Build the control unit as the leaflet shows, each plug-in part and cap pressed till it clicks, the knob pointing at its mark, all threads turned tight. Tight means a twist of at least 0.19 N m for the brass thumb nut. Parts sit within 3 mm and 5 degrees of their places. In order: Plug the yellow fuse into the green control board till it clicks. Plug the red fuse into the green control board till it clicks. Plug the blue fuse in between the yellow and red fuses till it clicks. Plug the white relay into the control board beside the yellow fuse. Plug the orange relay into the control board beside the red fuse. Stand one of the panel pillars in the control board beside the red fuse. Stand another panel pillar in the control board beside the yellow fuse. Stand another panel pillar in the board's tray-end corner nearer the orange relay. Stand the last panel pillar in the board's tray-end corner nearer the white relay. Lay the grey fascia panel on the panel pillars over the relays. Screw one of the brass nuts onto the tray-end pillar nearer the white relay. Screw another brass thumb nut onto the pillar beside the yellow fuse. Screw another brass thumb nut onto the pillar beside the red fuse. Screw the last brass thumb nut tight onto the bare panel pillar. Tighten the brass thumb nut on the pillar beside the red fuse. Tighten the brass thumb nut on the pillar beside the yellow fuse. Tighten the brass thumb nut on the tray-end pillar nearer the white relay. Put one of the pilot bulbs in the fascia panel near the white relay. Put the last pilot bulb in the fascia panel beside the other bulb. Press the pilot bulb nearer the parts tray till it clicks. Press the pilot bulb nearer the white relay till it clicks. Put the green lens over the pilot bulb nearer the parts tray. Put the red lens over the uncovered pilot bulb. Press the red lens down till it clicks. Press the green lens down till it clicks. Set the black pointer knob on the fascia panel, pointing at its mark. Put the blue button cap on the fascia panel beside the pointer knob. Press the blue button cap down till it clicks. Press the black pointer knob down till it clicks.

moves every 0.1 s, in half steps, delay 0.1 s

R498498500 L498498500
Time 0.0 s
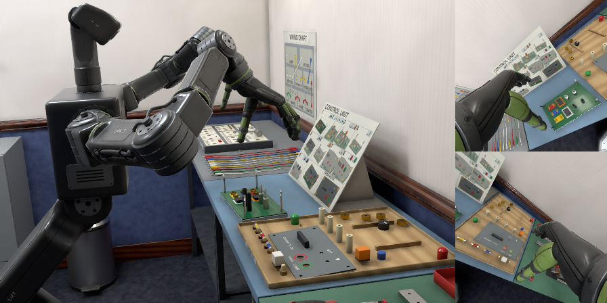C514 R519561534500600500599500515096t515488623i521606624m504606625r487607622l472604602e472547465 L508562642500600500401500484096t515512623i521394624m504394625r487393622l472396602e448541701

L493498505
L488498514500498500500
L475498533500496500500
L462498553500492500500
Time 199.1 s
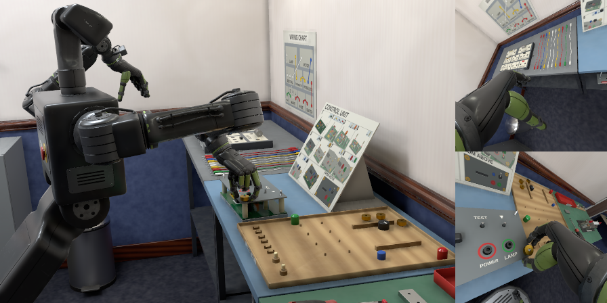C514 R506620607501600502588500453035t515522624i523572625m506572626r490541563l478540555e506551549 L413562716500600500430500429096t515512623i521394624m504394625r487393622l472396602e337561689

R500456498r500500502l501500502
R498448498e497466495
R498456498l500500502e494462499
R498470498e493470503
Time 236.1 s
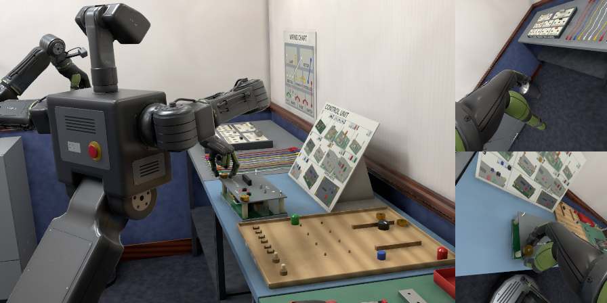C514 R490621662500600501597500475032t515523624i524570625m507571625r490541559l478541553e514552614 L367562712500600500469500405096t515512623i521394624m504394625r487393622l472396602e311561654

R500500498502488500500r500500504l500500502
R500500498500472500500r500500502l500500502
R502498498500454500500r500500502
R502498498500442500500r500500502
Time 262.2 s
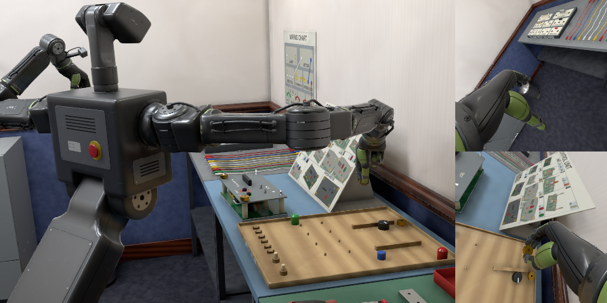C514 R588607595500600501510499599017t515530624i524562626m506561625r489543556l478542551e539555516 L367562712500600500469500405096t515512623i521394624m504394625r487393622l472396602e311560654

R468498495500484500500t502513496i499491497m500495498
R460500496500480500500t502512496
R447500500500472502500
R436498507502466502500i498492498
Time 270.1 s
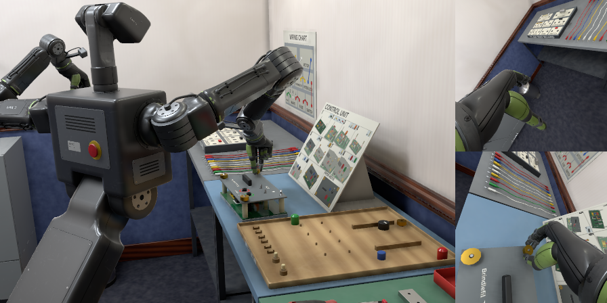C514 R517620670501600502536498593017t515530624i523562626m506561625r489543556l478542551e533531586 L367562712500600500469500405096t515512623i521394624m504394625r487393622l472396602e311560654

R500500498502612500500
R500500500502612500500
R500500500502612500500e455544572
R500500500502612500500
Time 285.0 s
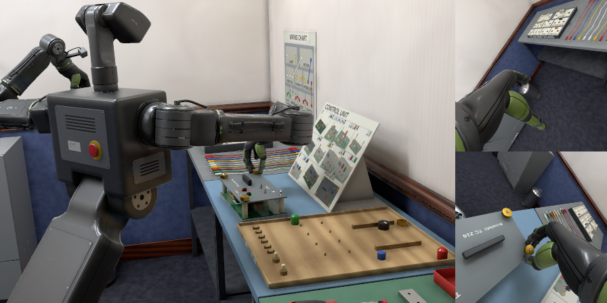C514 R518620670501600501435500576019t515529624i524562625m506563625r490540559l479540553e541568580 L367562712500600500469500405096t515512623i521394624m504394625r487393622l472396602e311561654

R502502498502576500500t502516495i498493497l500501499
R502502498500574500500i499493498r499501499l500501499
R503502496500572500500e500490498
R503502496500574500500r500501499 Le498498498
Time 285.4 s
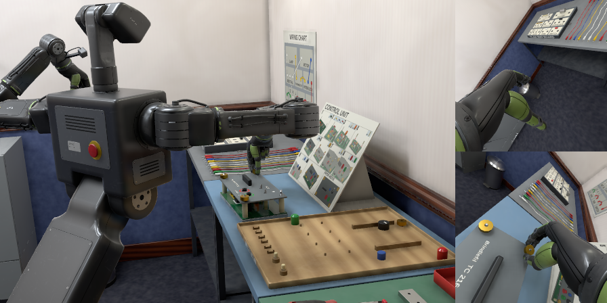C514 R517620670500600501484499599018t515530624i524563625m507563625r490541557l478541551e544562573 L367562712500600500469500405096t515512623i521394624m504394625r487393622l472396602e311561654

R504502499500580500500
R504500499500586500500t502512497i499493498r500502499e489502535
R504500499500594498500t502514496i499492497m499491496
R504500499500602498500
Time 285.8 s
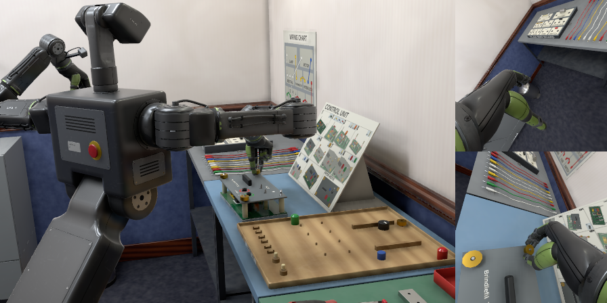C514 R517620670500600502542499591018t516530624i524563625m507563625r490543556l478542551e543563576 L367562712500600500469500405096t515512623i521394624m504394625r487393622l472396602e311561654

R502498498500604500500m499492497
R503498496500604500500t500514496i498493498e453512580
R503498496500604498500t499510498i498495499m500495499
R503498496500602498500t499510497m500495498e444498576
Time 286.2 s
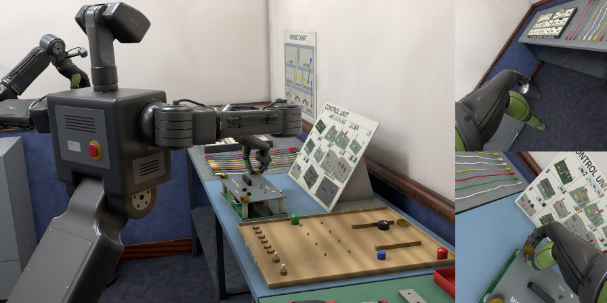C514 R518620670500600502593500536018t516530624i524563625m506562625r490543556l478542551e535566591 L367562712500600500469500405096t515512623i521394624m504394625r487393622l472396602e311560654

R501498496500602500500t500511497e440468578
R501498496500602500500t500513496i499494498e436450573
R503496496500602498500t500514496m500494498e436458565
R503496496500602498500t500515496i499493498e435482555
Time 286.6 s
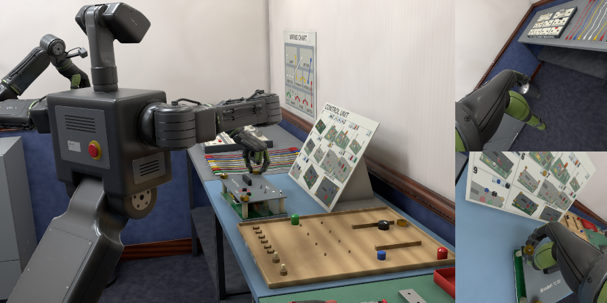C514 R518621670500600501592500462018t516529624i523563625m506562625r490543556l478542551e523561607 L367562712500600500469500405096t515512623i521394624m504394625r487393622l472396602e311561654

R501496496502590500500t501516495i499493498m500493497
R501496496502572500500
R501496496500544500500
R501496496500518500500
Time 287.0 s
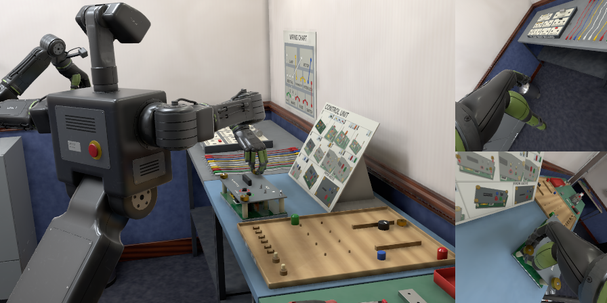C514 R518621670501600501554501416018t515529624i524562625m506562625r490543556l478542551e512561616 L367562712500600500469500405096t515512623i521394624m504394625r487393622l472396602e311561654

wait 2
Rt501514496m500494497
Rt500507498i500497499m500497499
Rt500499500i500501500m500501500
Rt500497500i500503500m500503500
Rt500496500i500505500m500505500
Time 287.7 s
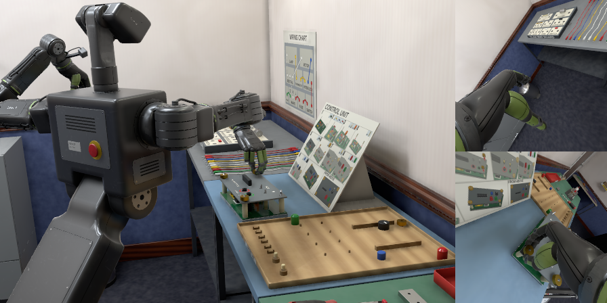C514 R518621670501600501550501414020t515528624i524563625m507563625r490543556l478542551e510561617 L367562712500600500469500405096t515512623i521394624m504394625r487393622l472396602e311561654

Rt500495500i500507500m500507500r500499502l500499501
Rt500496500r500498506l500499503
Rt500498500r500499504l501497504
Rr500497504l501498505
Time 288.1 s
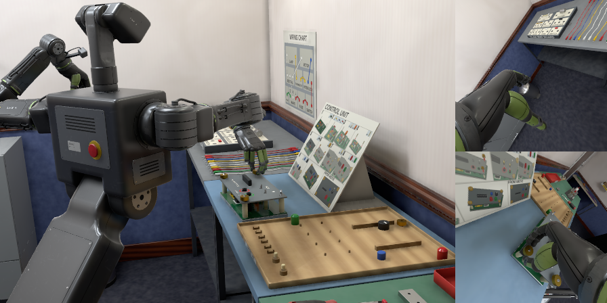C514 R518621670501600501550501414032t515523624i524570625m507570625r490542558l478541552e510561617 L367562712500600500469500405096t515512623i521394624m504394625r487393622l472396602e311561654

R500498498500488500500r500498504l500500503
R500500498500474500500l500500503e511488492
R501500496500458500500l500500503e520472489
R501498496500444500500r500500502
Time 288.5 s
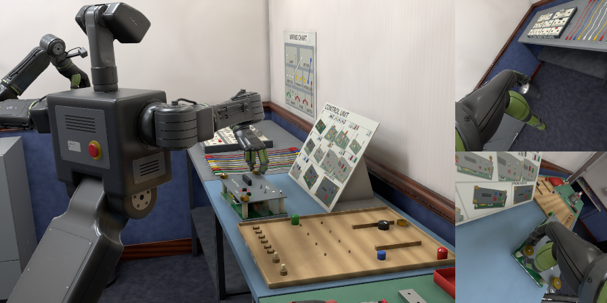C514 R518621670501600501558501419033t515522624i524571625m507571625r490539564l478540557e512560616 L367562712500600499469500405096t515512623i521394624m504394625r487393622l472396602e311560654

R501498496500424500500e536466473
R502498498500404500500r500501501
R501498496498394500500r500501501
R501496496500392502500
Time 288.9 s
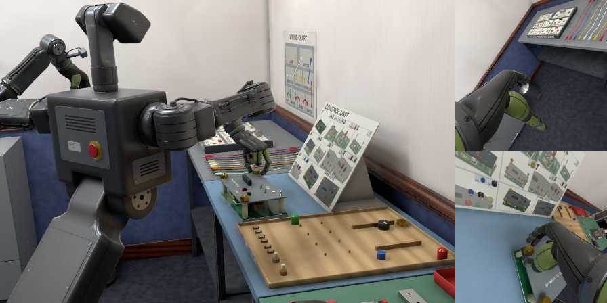C514 R518621670501600501592500462033t515522624i524571625m507571625r490539565l478539559e520553610 L367562712500600499469499405096t515512623i521394624m504394625r487393622l472396602e311561654

R501500496500392502500
R498498498500392500500
R498498498500392500500e550486427
R498498498500392502500
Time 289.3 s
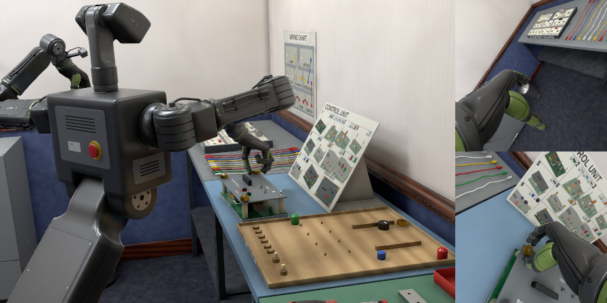C514 R518621670500600501591499541033t515522624i524571625m507571625r490540566l478539559e532549595 L367562712500600500469500405096t515512623i521394624m504394625r487393622l472396602e311561654

R501500496500396502500e537492429
R501500496500404500500
R500498498500414500500
R502498498500428502500
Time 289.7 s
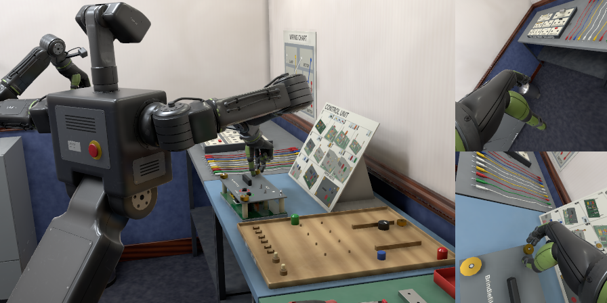C514 R517621669501600501537499593033t515522624i524571625m507571625r490540566l478539559e540547581 L367562712500600500469500405096t515512623i521394624m504394625r487393622l472396602e311560654

R502498498500438502500
R502498500500442502500
R502498500500442500500
R500498498500440500500e509560491
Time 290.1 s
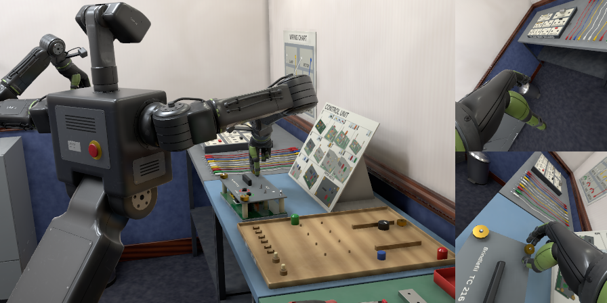C514 R517621670500600501489499599033t515522624i524571625m507571625r490540566l478539559e542547576 L367562712500600500469500405096t515512623i521394624m504394625r487393622l472396602e311561654

R499498496500438500500e507580497 Le500502500
R501498496500436500500e497580510
R498500498500424500500e483582530
R500496500502412500500
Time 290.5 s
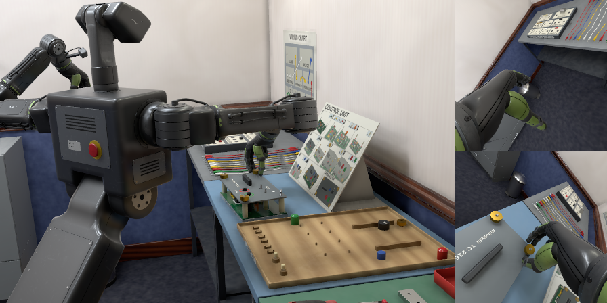C514 R518621669500600501447500585033t515522624i524571625m507571625r490540566l478539559e543562576 L367562712500600499469499405096t515512623i521394624m504394625r487393622l472396602e311560654

R500500498500412502500
R500494498500422500500
R500496498500448500500
R501496496502478500500
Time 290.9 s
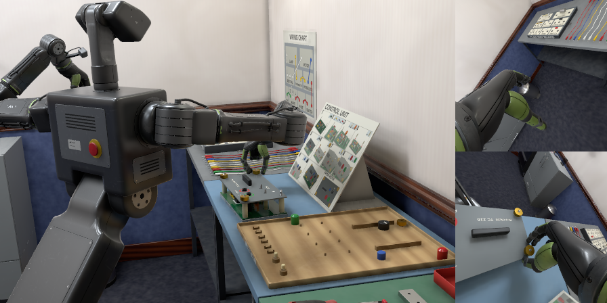C514 R518621670500600501408500539033t515522624i524571625m507571625r490540566l478539559e536570589 L367562712500600499469499405096t515512623i521394624m504394625r487393622l472396602e311560653

hold
R503498496500500498500t500501500m500499500
Rt500511500i500490500m500490500
Rt500504500i500498500m500498500
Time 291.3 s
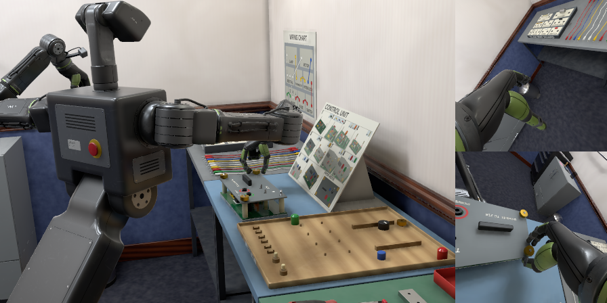C514 R518620669500600501405499530033t515523624i524571625m507571625r490540566l478539559e535570591 L367562712500600500469500405096t515512623i521394624m504394625r487393622l472396602e311560653

Rt500504500i500496500m500496500
Ri500499500
Rt500508498i499495499m500495499r500500499l501500499
Rt501514496i499493498m499493497r500500497l501500497
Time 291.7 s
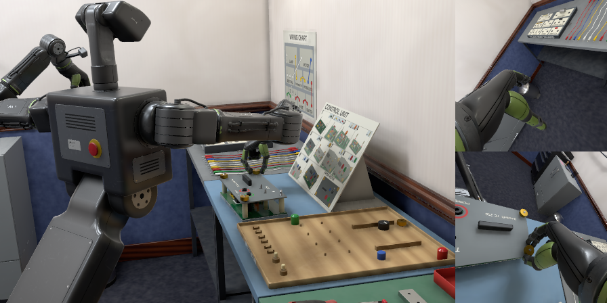C514 R518620670500600501405500530023t515527624i524566625m507565625r490540566l478539559e534569591 L367562712500600500469500405096t515512623i521394624m504394625r487393622l472396602e311560653

Rt501517495i499492498m499492497
Rr500500497
R498498498500516500500r500500497l501500498
R498498498500540500500l501501498
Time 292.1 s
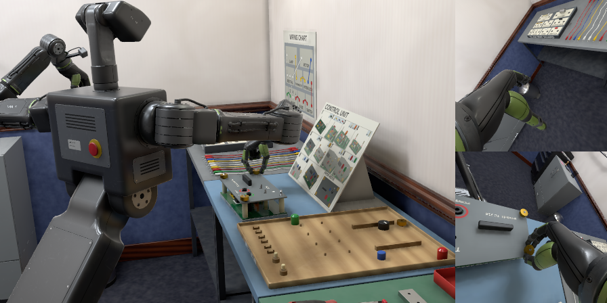C514 R518621670500600501405500530018t515530624i524563625m506563625r490540563l479539557e534569591 L367562712500600500469500405096t515512623i521394624m504394625r487393622l472396602e311560653

R500500498500566500500r500500497l500501498
R500500498500586500500t502516495r500500497l500500498e535488430
R500500498502590500500
R500500498502582500500r500501497l500501498e521470453
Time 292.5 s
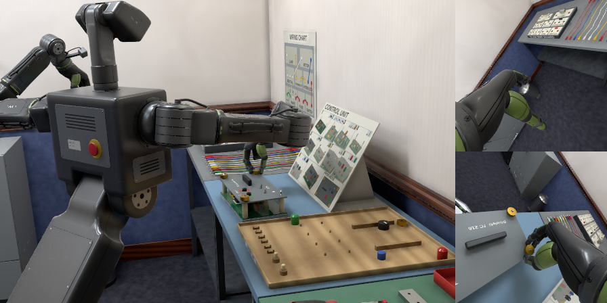C514 R518620670501600500427500568018t515530624i524562625m506563625r490540560l479540554e540569581 L367562712500600500469500405096t515512623i521394624m504394625r487393622l472396602e311560653

R500500498502576500500t502514496i499494498l500501498 Le500506502
R502500498500574500500t502513497i499495499m500494498
R502500498500572500500t502512497r499501499l500501499
R502500498500572500500t502514496i499494498m500493497
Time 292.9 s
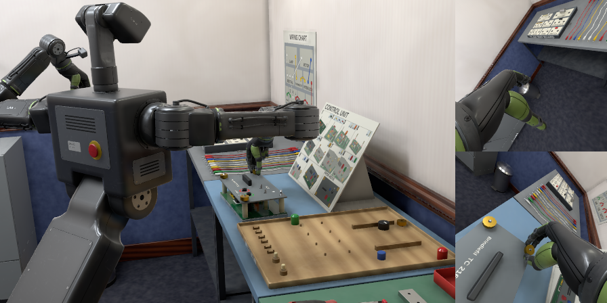C514 R517620670500600501475499597018t514530624i524562625m506564625r491541557l479541552e544563573 L366562712500600499469499405096t515512623i521394624m504394625r487393622l472396602e311561654

R502500498500580500500t502512497i499494498m500493498r499501499
R504500499500586500500t502514496m500493497r500502499
R504500499502592498500t502515496i498493498m500492497
R504500499500600498500
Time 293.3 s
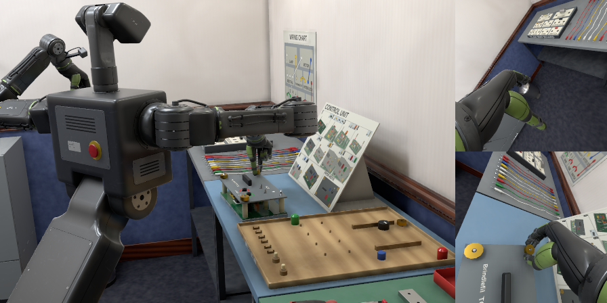C514 R517620670500600501531499595018t515530624i524563625m506564625r490542556l478542551e543562576 L367562712500600500469500405096t515512623i521394624m504394625r487393622l472396602e311561654

R504498499500604500500
R502498498500604500500e456512578
R503498496500604498500
R503498496500602498500e444504578
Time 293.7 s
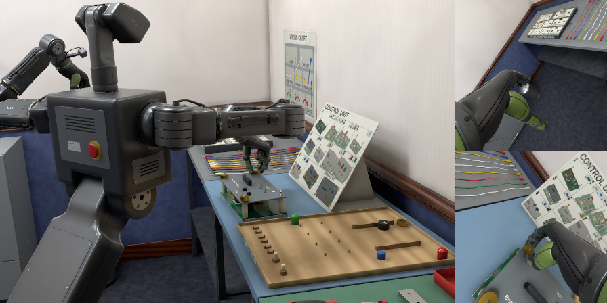C514 R517621670500600501588500548018t515530624i523563625m506563625r490543556l478542551e536565591 L367562712500600500469500405096t515512623i521394624m504394625r487393622l472396602e311560654

R503498496500602500500e442478574
R503498496500602498500e439452570
R503498494500602498500e435452567
R503496494500602498500e434474559
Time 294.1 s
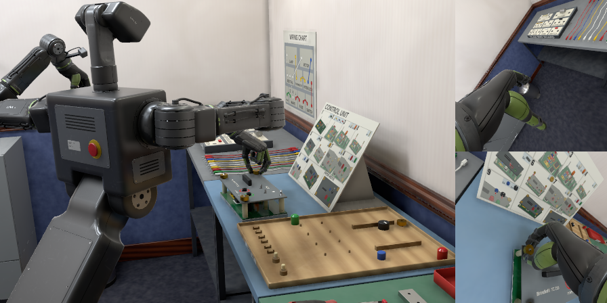C514 R517621670500600501597500475018t515530624i523563625m506563625r490543556l478542551e524562606 L367562712500600500469500405096t515512623i521394624m504394625r487393622l472396602e311560654

R503496496500594500500
R503496496502576500500
R501496496502550500500
R501496496500524500500
